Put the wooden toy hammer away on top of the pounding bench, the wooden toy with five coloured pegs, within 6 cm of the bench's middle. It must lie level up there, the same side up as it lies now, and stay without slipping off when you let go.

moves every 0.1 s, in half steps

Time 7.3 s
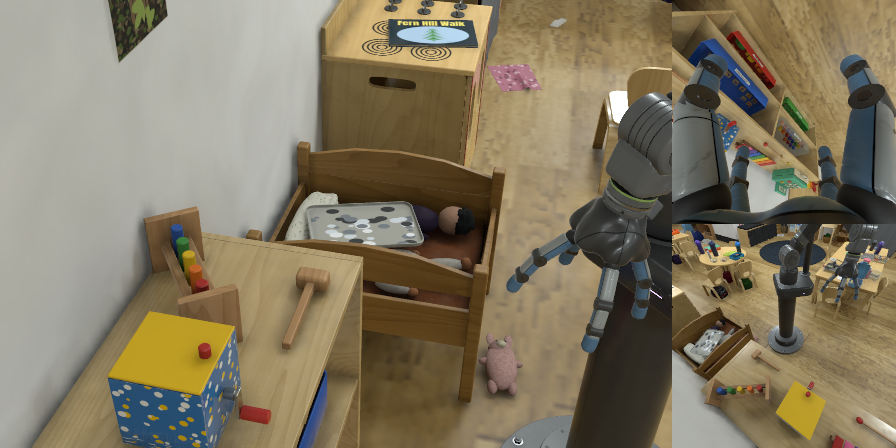C536 R581685459478598500495499400150t500414647i586500647m500586647r414500647e673614505

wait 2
R498496501497500499500
R494492501496498500500
R489484504493496499500
R483480507490494499500e490488515
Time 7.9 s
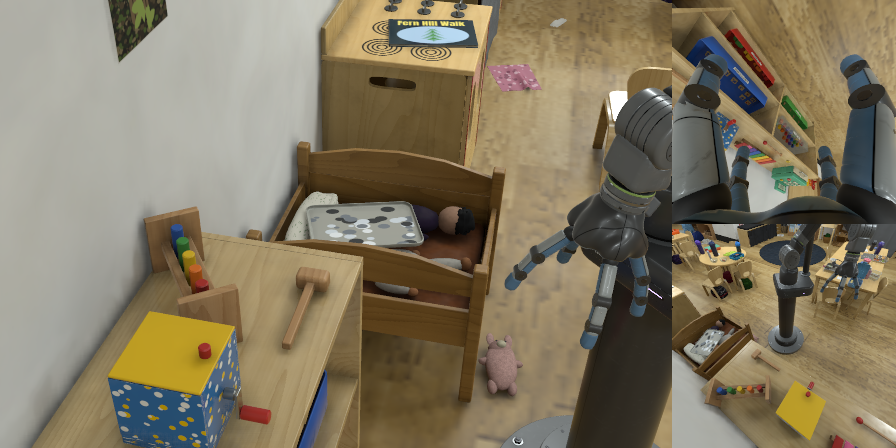C536 R580684459478598497496496400150t500414647i586500647m500586647r414500647e672613506

R478472510486492499500e487484518
R473466513483490498500e485480522
R469460518479488500500e481474531
R463456523478486501500e479472537
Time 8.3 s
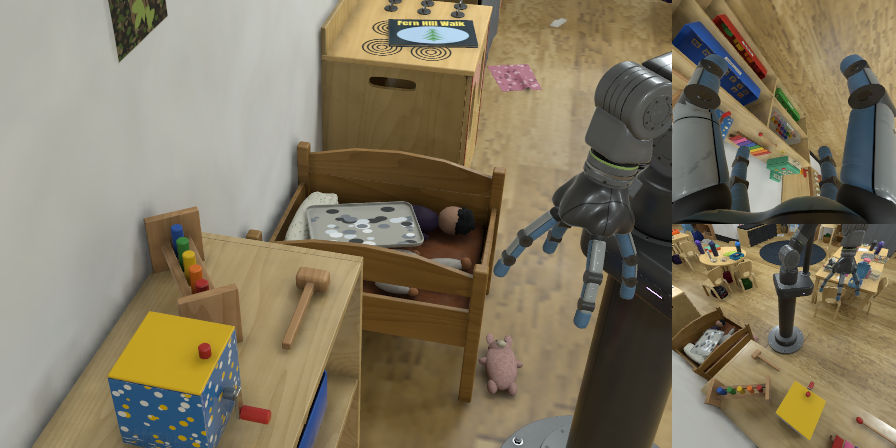C536 R575678461480597486502486401150t500414647i586500647m500586647r414500647e669609510

R459452530477486504500
R457448533478484505500
R457448538481482506500
R459450541482482508500
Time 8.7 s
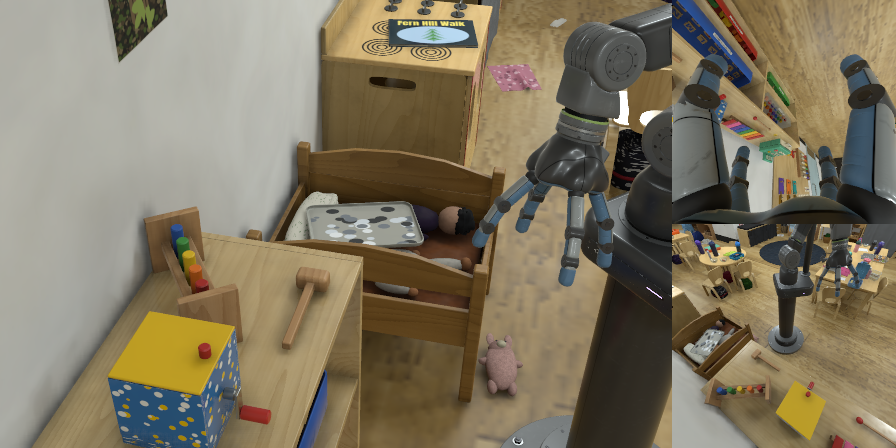C536 R567669466479593471512473404150t500414647i586500647m500586647r414500647e665604519

R460452543484480511500e479476553
R463454544484478513500e481478556
R460456543488474516500e478478558
R461462540490472519500e475480558
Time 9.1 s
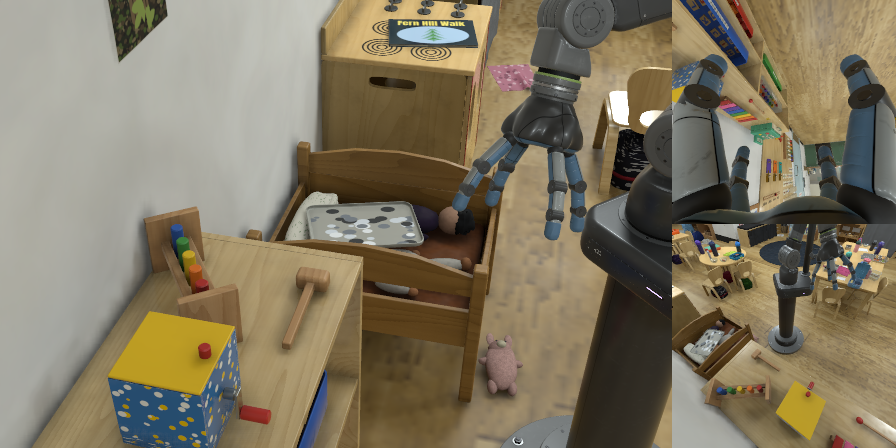C536 R560660474477588459527465410150t500414647i586500647m500586647r414500647e661599529

R458468539491470521500e472482557
R453478540492470523500e468486554
R450490542495470524500e462488551
R446502544498472522500e457490547
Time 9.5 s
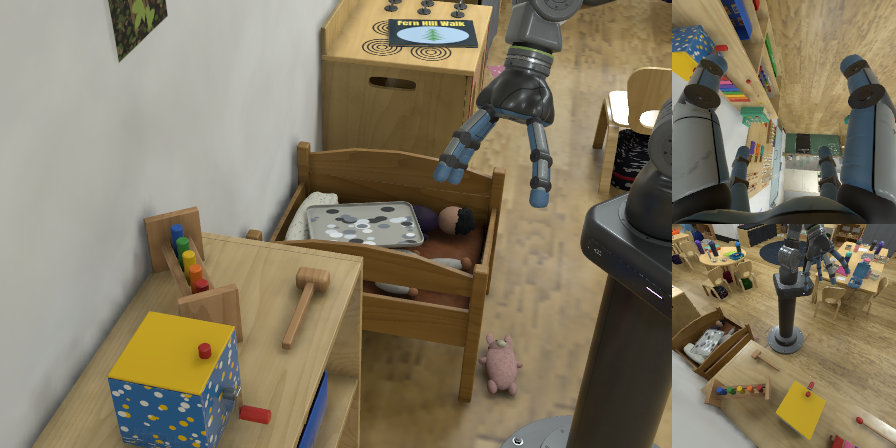C536 R552655480474583450549466419150t500414647i586500647m500586647r414500647e655596539

R445514545500472521500e452492541
R442526544503472521500e447494536
R442540544507470521500e443498529
R445554545511470519500e442500523
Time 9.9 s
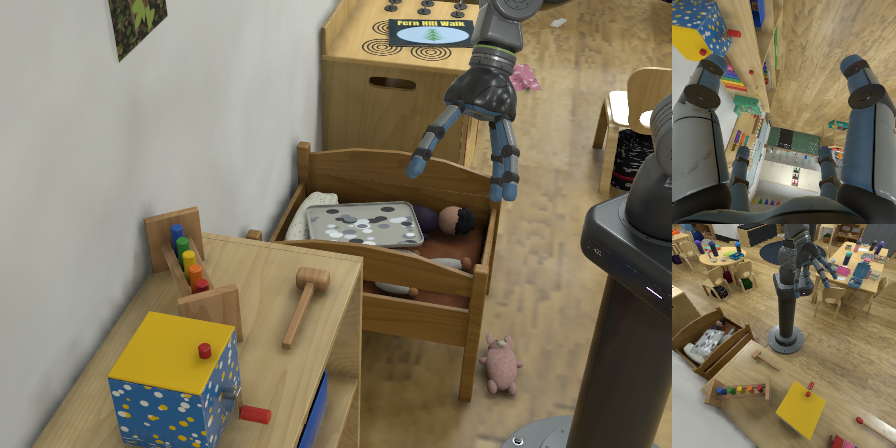C536 R542659488473580446567475430150t500414647i586500647m500586647r414500647e646595546

R445566545513472520500
R448576543515472519500
R451584543520470519500
R455588546523468517500e440510490
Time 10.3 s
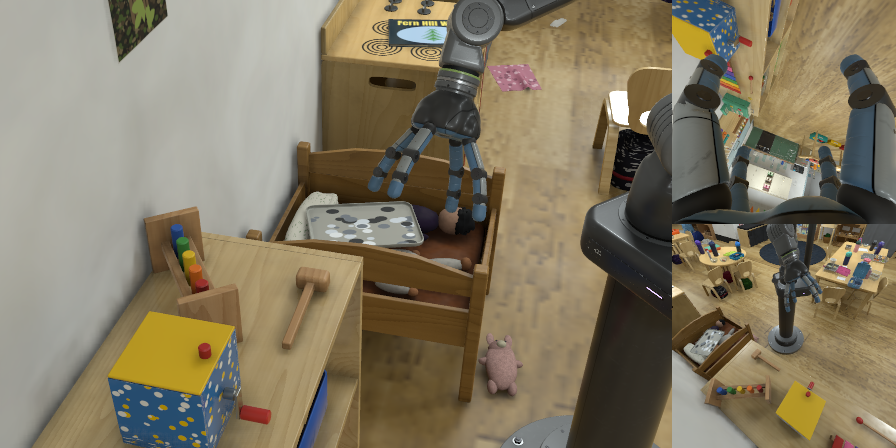C536 R532672496473582449581490442150t500414647i586500647m500586647r414500647e634596548

R459590546528468517500e444512481
R462594546531466519500e446514468
R462604551536464519500e443516463
R469590552535466517500e452516463
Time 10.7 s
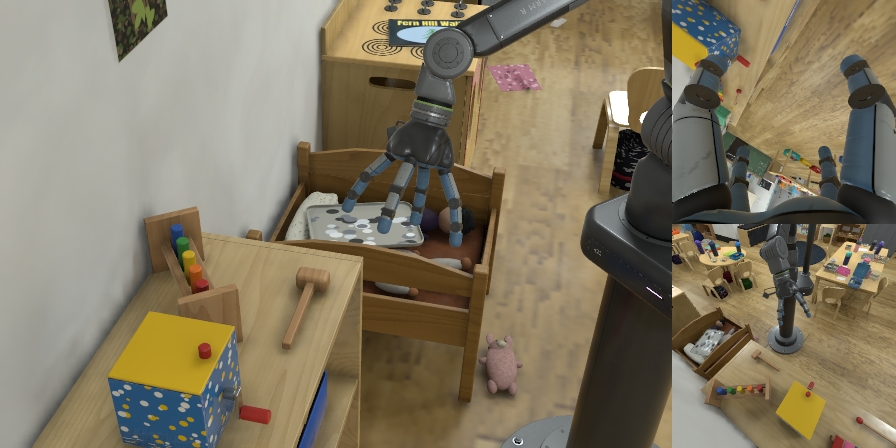C536 R525689505474587458591508460150t500414647i586500647m500586647r414500647e624598544

R474582551536466515500e460518461
R476572552538464515500e465518458
R477564549538464515500e472518454
R479554548537464514500e477518451
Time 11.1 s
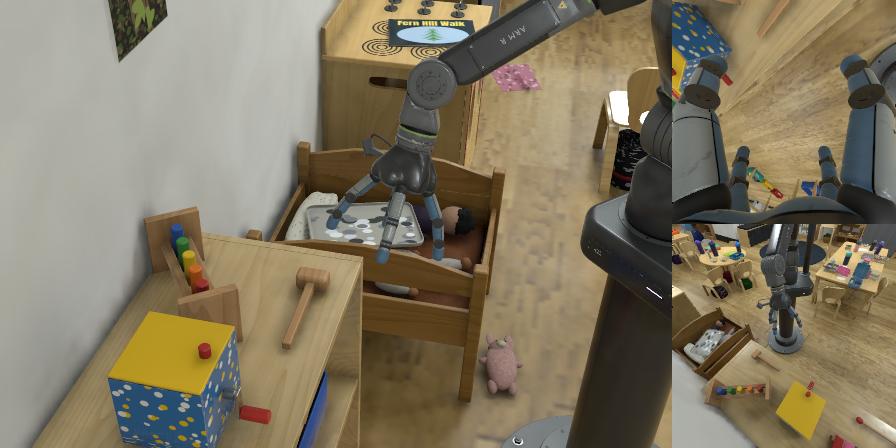C536 R520703515473593473596523485150t500414647i586500647m500586647r414500647e617602536

R479544548539466513500e482518451
R481534547539466513500e486518450
R481524545536468512500e493518451
R482516542535468510500e496518452
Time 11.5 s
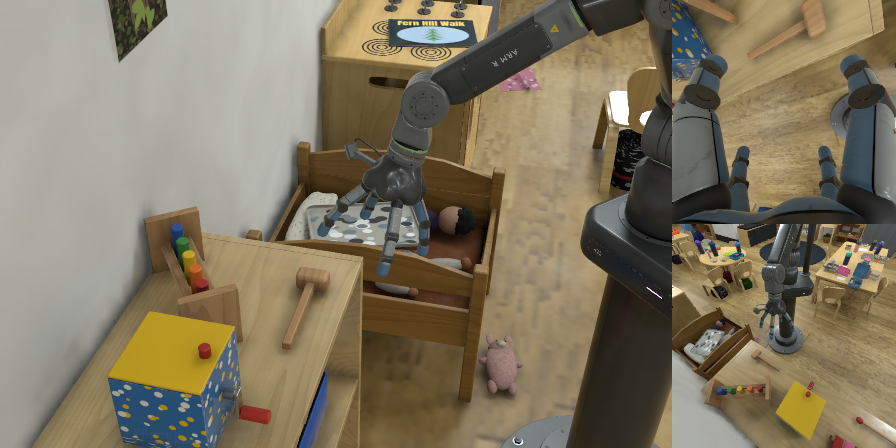C536 R516710524470595489594531513150t500414647i586500647m500586647r414500647e614605527

R483508539534470511500e500516454
R483502535533472509500e502516458
R485496531530476509500e504514461
R485492527527478508500e506514465
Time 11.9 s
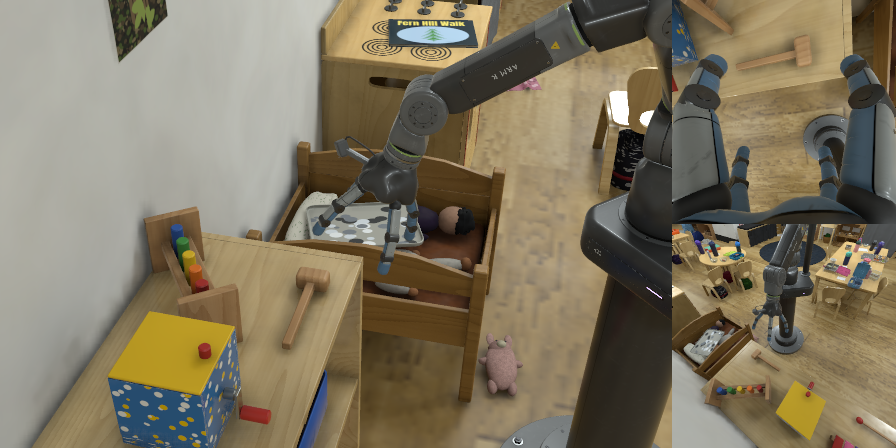C536 R513711531465594503588531536150t500414647i586500647m500586647r414500647e614608520

R486488524524480507500e508512468
R487488518522482506500e507510471
R487488514519484505500e505510476
R491490509515488503500e505508481
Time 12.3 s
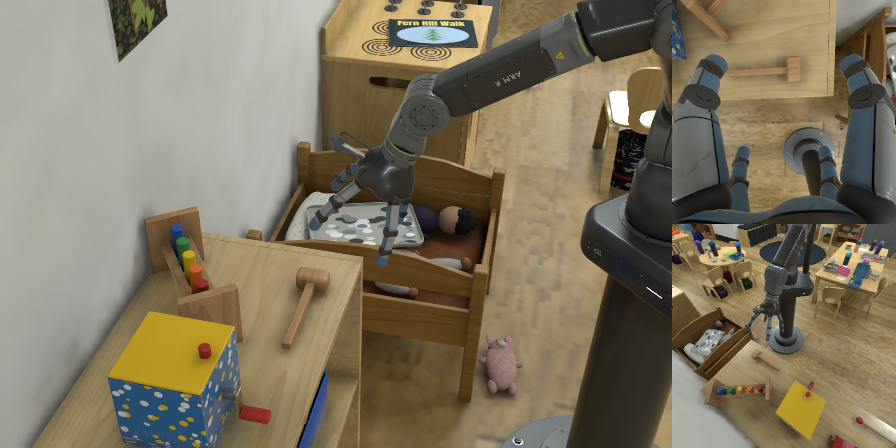C536 R510709535461591511581529551150t500414647i586500647m500586647r414500647e616610514

R493490508511490503500e504506486
R496494505508494502500
hold
hold
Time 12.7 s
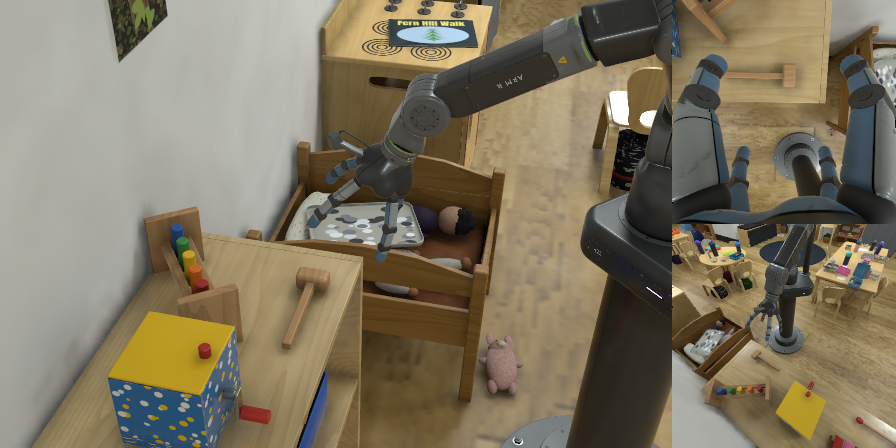C536 R509707536459590515578527556150t500414647i586500647m500586647r414500647e616611512

hold
R490516508t500502500i498500500m500498500r502500500e485510494
R481534515t500508500i492500500m500492500r508500500e469524485
R471552523t500512500i488500500m500488500r512500500e453538478
